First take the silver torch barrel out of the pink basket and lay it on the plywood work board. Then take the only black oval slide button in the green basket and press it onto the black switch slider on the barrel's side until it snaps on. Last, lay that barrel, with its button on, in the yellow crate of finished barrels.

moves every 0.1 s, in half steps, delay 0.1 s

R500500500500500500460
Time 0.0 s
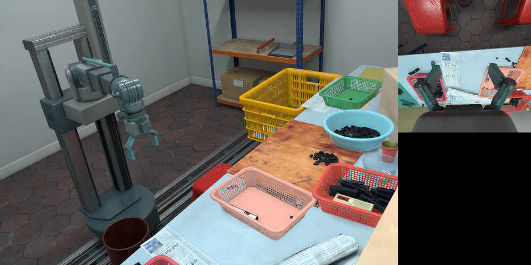C528 R431659517500600500566500575096e418606539

R510504497500500500460
R526510495500500500460
R553522487500500500460
R581534481500500500460
R603544475500500500460
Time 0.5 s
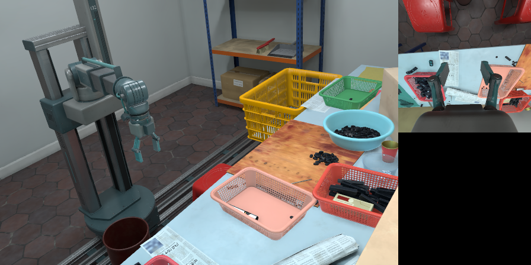C528 R438662516500600500566500575054e425608537

R617550472
R624554471500498500500
R627554470
R629554470
R626554472
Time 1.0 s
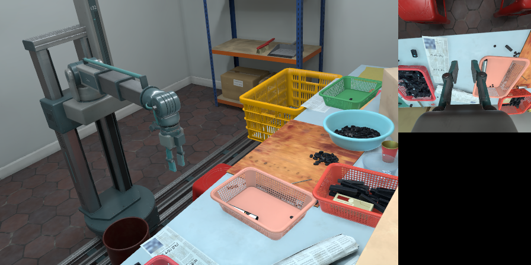C528 R461672510499600500565500576029e444616531

R628554472
R626554472
R627552470
R627554470
R627556470501498498500
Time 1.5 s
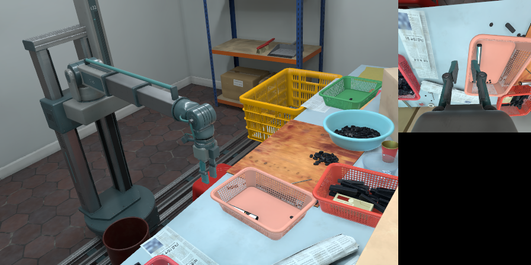C528 R487683504499600500565500576029e469625523

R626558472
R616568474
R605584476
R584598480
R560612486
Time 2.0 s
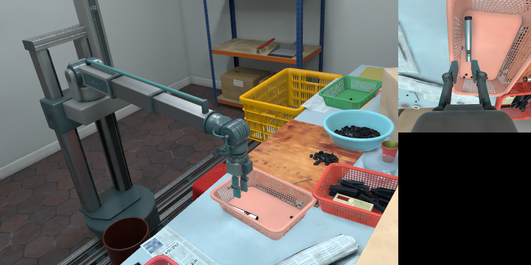C528 R512697498500600501565500576029e493637516

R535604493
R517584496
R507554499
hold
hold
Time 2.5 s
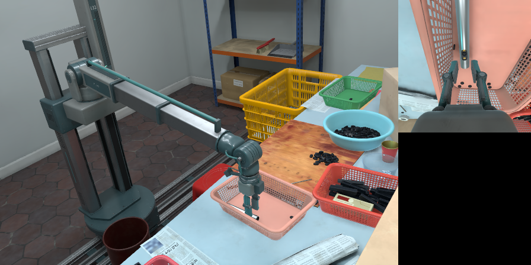C528 R518715496500600501565500576029e501655514

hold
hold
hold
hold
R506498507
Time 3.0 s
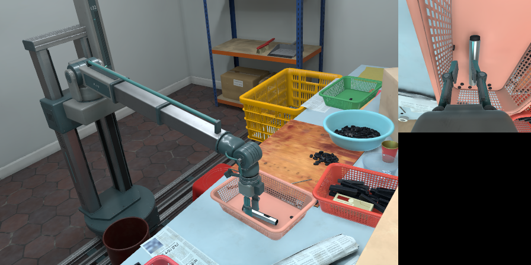C528 R518716496500600500565500576029e501656514

R514496514
R520496521
R520494521500502500500
hold
R506498507
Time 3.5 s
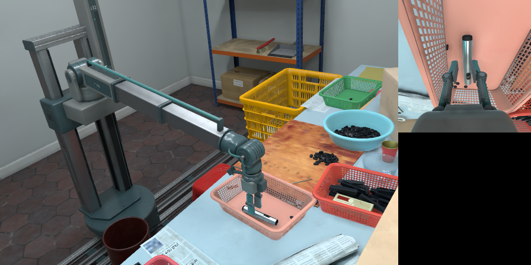C528 R522715500500600500565500576029e504655517

hold
hold
R502508501
R503516503
R505526504
R503530503
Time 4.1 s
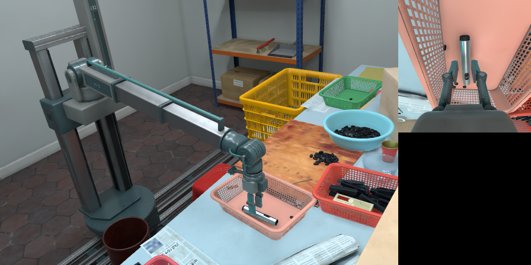C528 R522716500500600500565499576029e504656517

R502530501
R502528501
R500520500
hold
R500502500
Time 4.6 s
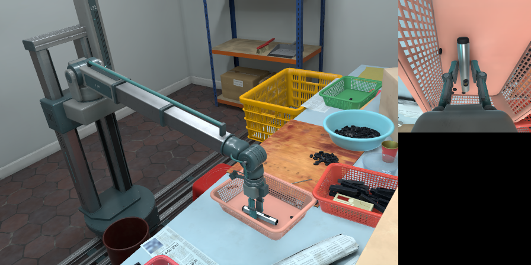C528 R522722500500600500565499576029e504662517

R500500500500500500471
hold
hold
hold
hold
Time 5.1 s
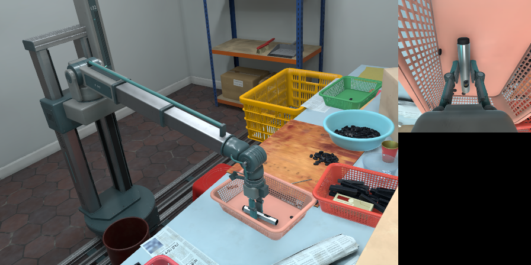C528 R522722500500600500565499576022e504662517

hold
hold
hold
R500482500
R500460500
R500424500
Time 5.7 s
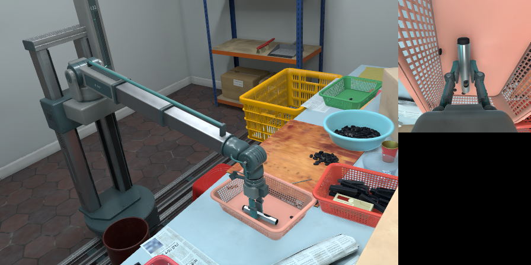C528 R522721500500600500565499576022e504662517

R500398504
R511384522
R519386542500498500500
R528416559502484501500
R530452569504470502500
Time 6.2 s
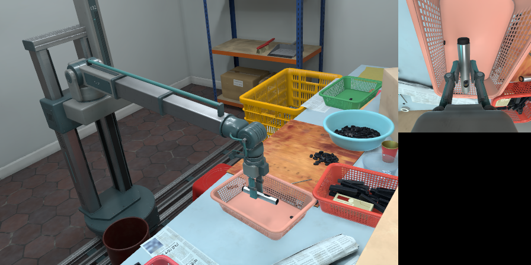C528 R524700505500600500565499576022e505644520

R541480586506458500500
R549494607508454501500
R558498623508452501500
R557500629508452501500
R559500630509452499500
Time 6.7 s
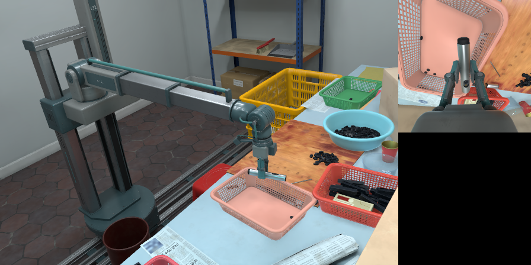C528 R534696525499600505539496592022e514638536

R559500630509452499500
R559500630508452501500
R559500630508452501500
R559500630508454501500
R559500630509454499500
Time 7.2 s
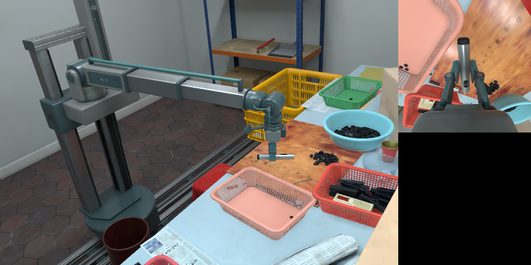C528 R548696555495599510502490599022e529638562

R559500630509454499500
R559500630509452499500
R560500628508452501500
R560500628508452501500
R560498628508452501500
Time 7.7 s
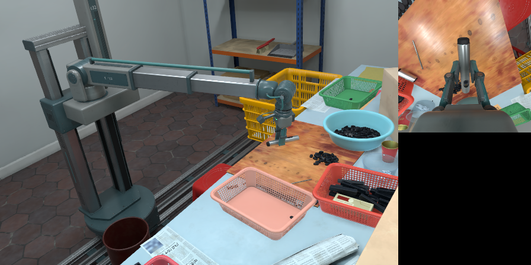C528 R559696580491599513471485595022e540639580

R559498630509452499500
R557498629509454499500
R556500627508454501500
R552504612508454501500
R545512596508454501500
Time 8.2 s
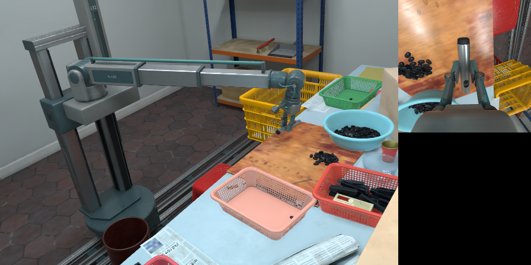C528 R572696607486598515441480578022e554639603

R537538580506466500500
R531568567504480500500
R520596545
R510608523
R503596508
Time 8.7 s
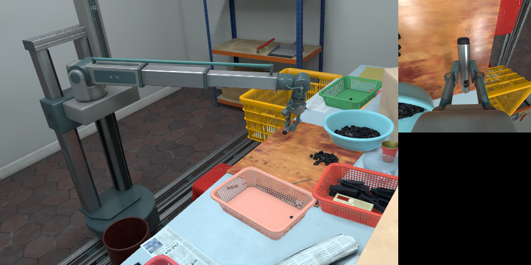C528 R579710622483597515427477565022e565652619

R501574503
R500550500
R500536500
R500522500
hold
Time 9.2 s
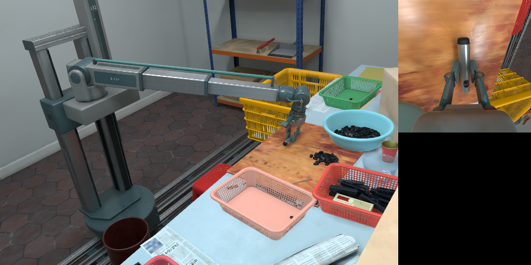C528 R579721622483597516427477565022e565662619

hold
R500502500500500500510
R500502500500500500509
hold
hold
R500498500
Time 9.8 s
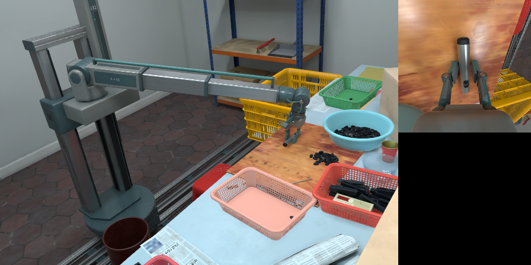C528 R579722622483597516427477565031e565663619

R501488498
R501470498
R501444498
R504422495498500499493
R516412487492502493500
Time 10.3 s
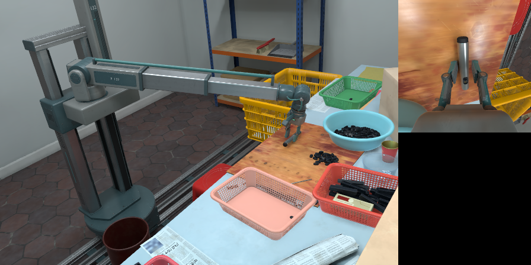C528 R579718622483597515427477565031e565659619

R530410475485504485500
R540418466480506479500
R544428462479506476500
R540444466482504480500
R530460473487504484500
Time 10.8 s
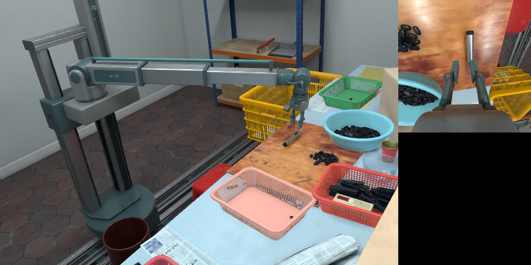C528 R585700617493600506428491568024e564642619

R517478485
R507490492495502496500
hold
hold
hold
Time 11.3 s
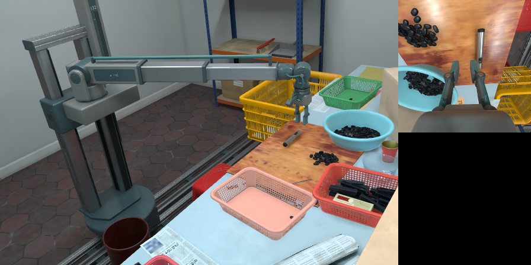C528 R589695613500600500429500570024e564637619

hold
B500504500
B500511500
B500519500
B500527500
B500534500
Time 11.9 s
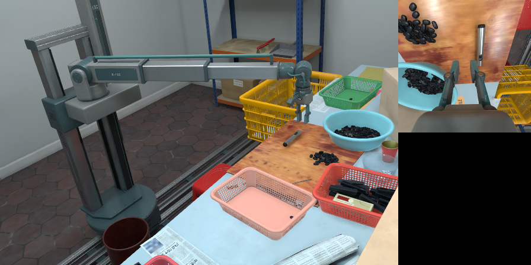C528 R592695617500600500429500570024e569637625

B500541500
B500547500
B500553500
B500558500
B500563500
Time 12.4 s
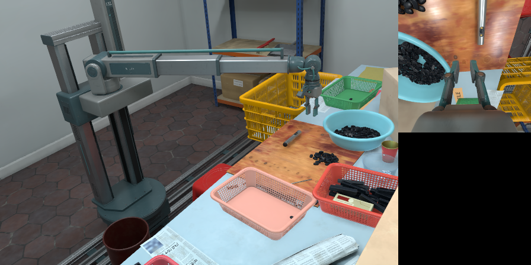C528 R608695635500600500429500570024e586637644

B500567500
B500569500
B500571500
B500572500
B500573500
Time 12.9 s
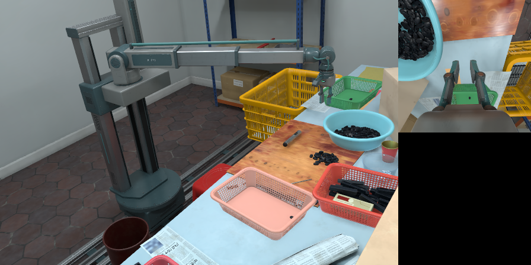C528 R632695663500600500429500570024e611637672

B500572500
B500571500
B500569500
B500566500
B500561500
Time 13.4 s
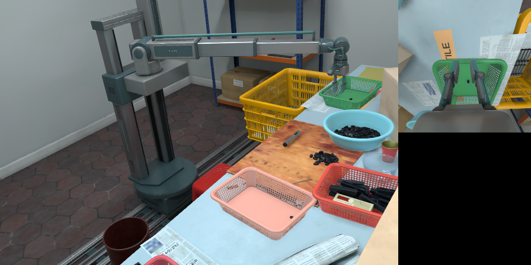C528 R658695692500600500429500570024e636637701

B500556500
B500551500
B500546500
B500539500
B500532500
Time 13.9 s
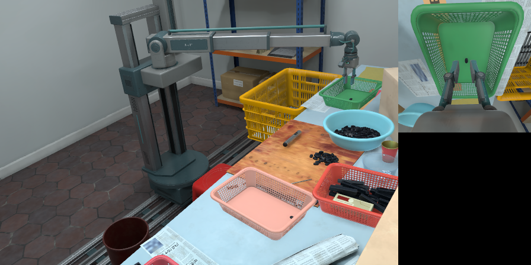C528 R675695711500600500429500570024e651637717

B500524500
B500517500
B500509500
hold
hold
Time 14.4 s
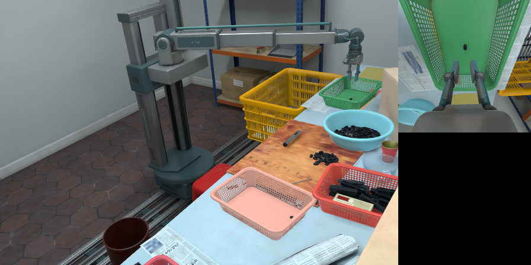C528 R683695720500600500429500570024e658637726

hold
hold
hold
R498514499
R498530499
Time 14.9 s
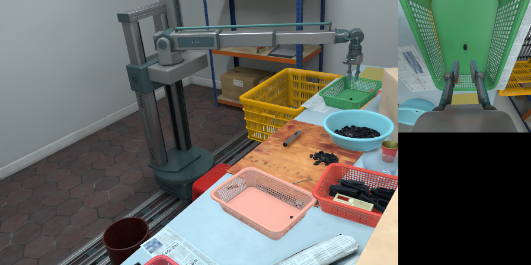C528 R683695720500600500429500570024e658637726

R498556499500502500500
R498576499500504500500
R497590501
R497594501
R497580501
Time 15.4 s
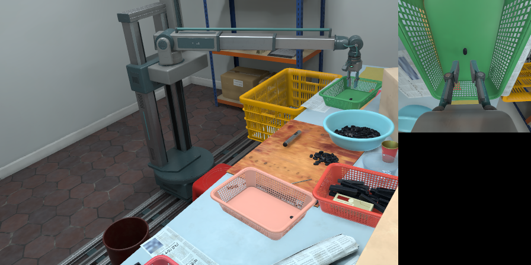C528 R682709720500600500430500571024e658651726

R500558500
R500534500
hold
hold
hold
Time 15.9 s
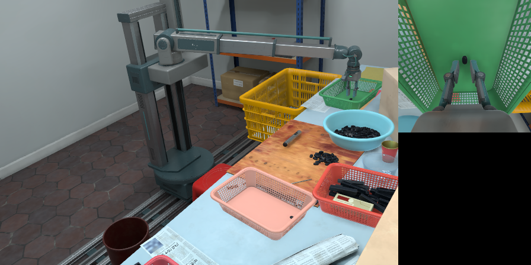C528 R682718720500600500430500571024e658658726

hold
R498510499500498500500
R498518499500496500500
R498526499
R499528497500496500500
R499520497500496500500
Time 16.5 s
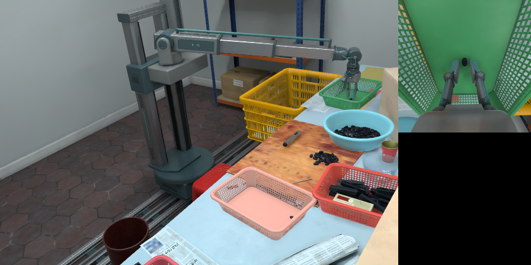C528 R682721720500600500429500570024e658661726

hold
R500502500
hold
R500500500500500500476
hold
hold
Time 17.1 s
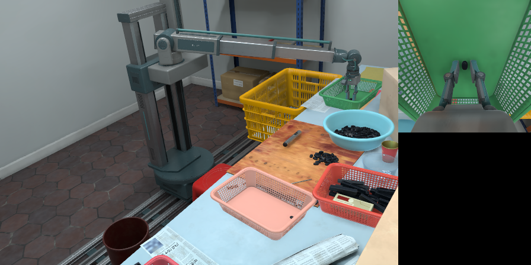C528 R682723719500600500427500569024e658663726

hold
hold
hold
hold
hold
R501482503
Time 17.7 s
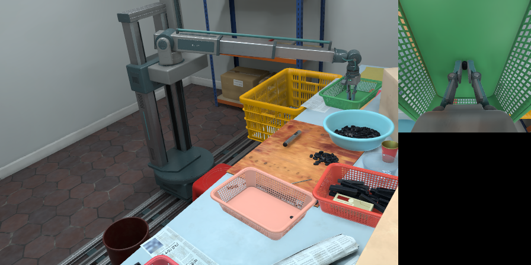C528 R682723719500600500427500569012e658663726

R500460500
R500424500
R495398496
R483384484
R464382466
